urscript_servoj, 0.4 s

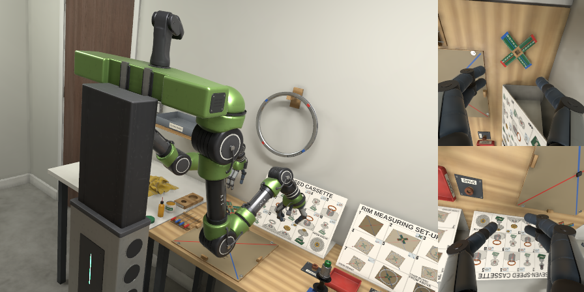R joints 12 6 123 -24 -91 -121, 546 -338 213, 36 12 -93, -31 95 0, 45, tips 0 -32 145, 12 30 147, -12 30 147. L joints -15 41 62 -10 -64 -166, 751 63 159, 0 0 -100, 100 -2 0, 85, tips 0 52 146, 12 -50 147, -12 -50 147. Torso joints 685. Base. Camera -751 -784 914, 79 52 -31, 59 -79 16
servoj([0.2080, 0.1130, 2.1479, -0.4233, -1.5798, -2.1095]) # right
rq_move(165) # right
set_thumb([0.000, -0.032, 0.145]) # right
set_index([0.012, 0.030, 0.147]) # right
set_middle([-0.012, 0.030, 0.147]) # right
servoj([-0.2555, 0.7190, 1.0783, -0.1659, -1.1166, -2.8886]) # left
rq_move(83) # left
set_thumb([0.000, 0.052, 0.146]) # left
set_index([0.012, -0.050, 0.147]) # left
set_middle([-0.012, -0.050, 0.147]) # left
set_torso([0.685])
set_base([0.000, 0.000, 0.0000])

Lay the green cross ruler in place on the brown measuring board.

set_thumb([0.000, -0.031, 0.145]) # right
set_index([0.012, 0.031, 0.146]) # right
set_middle([-0.012, 0.031, 0.146]) # right
servoj([-0.2536, 0.7271, 1.0046, -0.1708, -1.0506, -2.8777]) # left
rq_move(128) # left
set_thumb([0.000, 0.042, 0.141]) # left
set_index([0.012, -0.040, 0.142]) # left
set_middle([-0.012, -0.040, 0.142]) # left
set_base([0.000, 0.000, 0.0001])
